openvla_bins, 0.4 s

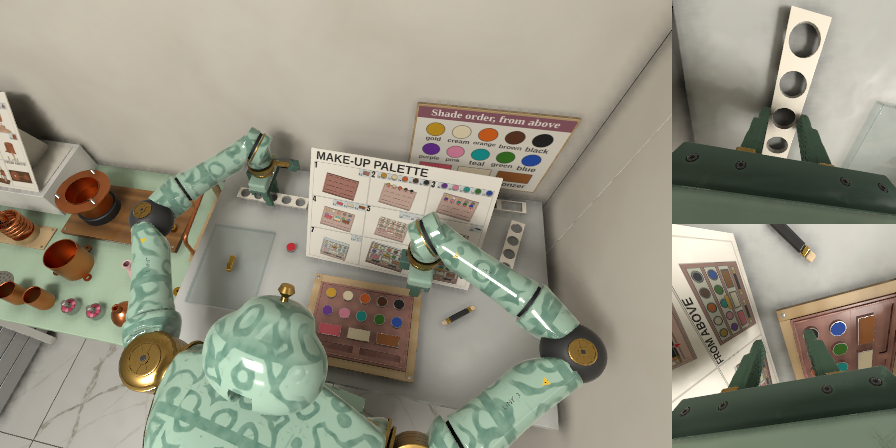R 185 131 903, 5 52 85, -23 84 -50, 50. L -184 -81 1126, 6 51 86, -24 84 -49, 35. Base. Camera 935, -5 -52 -86

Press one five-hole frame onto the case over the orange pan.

163 104 107 133 161 191 116 120 144 77 128 127 127 61 128 128 128
